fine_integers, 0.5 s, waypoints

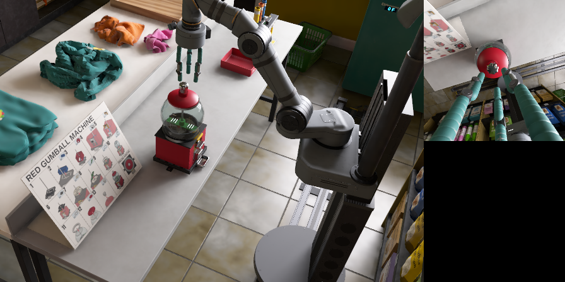R 602 -6 411, 1 -1 -100, 26 -97 1, 49. Base. Camera 246 1312 1362, 13 -72 -68, -96 -25 8
60213,-575,41081,31073,4085,111,4896,0,0,0

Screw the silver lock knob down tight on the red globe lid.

57404,98,43813,31104,4096,41,4900,7,4,1
